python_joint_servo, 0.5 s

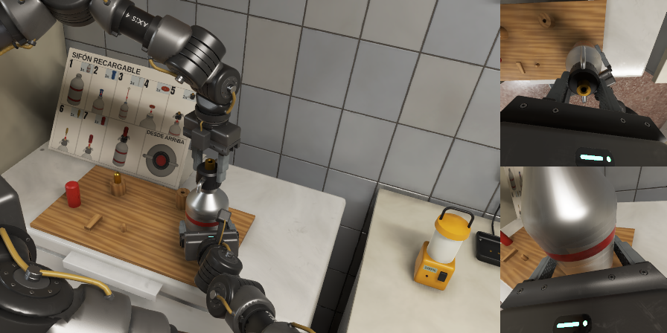R joints 58 36 -98 105 10 -18 -118, 562 -24 76, 56 77 -31, 81 -59 0, 96. L joints 121 -12 -127 73 -56 41 7, 561 -25 236, 0 0 -100, 16 -99 0, 52. Torso joints 775. Base. Camera -7 -607 842, 62 52 -58, 69 -72 10
right.servo_j([1.021, 0.637, -1.710, 1.840, 0.177, -0.317, -2.053])
right.gripper.move(0.096)
left.servo_j([2.110, -0.201, -2.213, 1.280, -0.971, 0.712, 0.117])
left.gripper.move(0.052)
torso.move(0.775)
base.move(0.000, 0.000, 0.000)

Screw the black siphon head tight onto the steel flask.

right.servo_j([1.023, 0.638, -1.709, 1.840, 0.174, -0.315, -2.050])
right.gripper.move(0.086)
left.servo_j([2.117, -0.212, -2.239, 1.269, -0.946, 0.735, -0.984])
left.gripper.move(0.044)
torso.move(0.774)
